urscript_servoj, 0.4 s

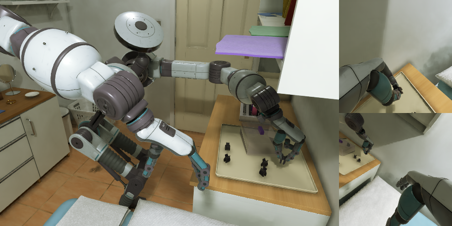R joints 66 138 -46 109 -36 39 153, 471 -685 289, 0 0 -100, 100 0 0, 119, tips 21 -14 152, 30 130 154, 6 130 155. L joints 128 -3 -87 68 58 -74 62, 859 -304 122, 1 -1 -100, -97 23 -1, 0, tips 21 -41 153, 25 -68 155, 9 -54 81. Torso joints 278. Base. Camera 551 -1133 701, -18 87 -45, 98 20 0
servoj([1.1495, 2.4110, -0.7972, 1.9015, -0.6225, 0.6868, 2.6728]) # right
rq_move(0) # right
set_thumb([0.021, -0.014, 0.152]) # right
set_index([0.030, 0.130, 0.154]) # right
set_middle([0.006, 0.130, 0.155]) # right
servoj([2.2277, -0.0519, -1.5187, 1.1937, 1.0061, -1.2877, 1.0840]) # left
rq_move(255) # left
set_thumb([0.021, -0.041, 0.153]) # left
set_index([0.025, -0.068, 0.155]) # left
set_middle([0.009, -0.054, 0.081]) # left
set_torso([0.278])
set_base([0.000, 0.000, 0.0000])

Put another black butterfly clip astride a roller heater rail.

servoj([1.1509, 2.4130, -0.7948, 1.8997, -0.6214, 0.6900, 2.6728]) # right
servoj([2.2593, 0.1653, -1.4941, 1.4469, 1.0282, -1.3550, 1.1341]) # left
set_thumb([0.023, -0.051, 0.149]) # left
set_index([0.026, -0.058, 0.151]) # left
set_middle([0.009, -0.055, 0.079]) # left
set_torso([0.276])
set_base([0.000, 0.000, 0.0002])
